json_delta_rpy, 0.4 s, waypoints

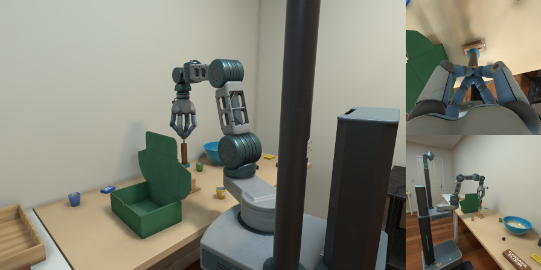R 549 -164 291, 0 -1 -100, -91 -41 0, 8, tips 0 -15 154, 14 0 155, 0 12 155, -13 0 154. Base. Camera -199 627 504, 61 -76 -20, -78 -63 0

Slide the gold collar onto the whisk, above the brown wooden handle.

{"arm": {"position": {"x": -0.8, "y": 0.1, "z": -4.1}, "rotation": {"roll": 0.1, "pitch": 0.0, "yaw": 0.0}, "grip": 0.00, "thumb": {"thumb_x": 0.0, "thumb_y": 15.1, "thumb_z": -9.2}, "index": {"index_x": -26.6, "index_y": 0.0, "index_z": -18.8}, "middle": {"middle_x": 0.0, "middle_y": -28.0, "middle_z": -20.6}, "ring": {"ring_x": 25.7, "ring_y": 0.0, "ring_z": -17.9}}}
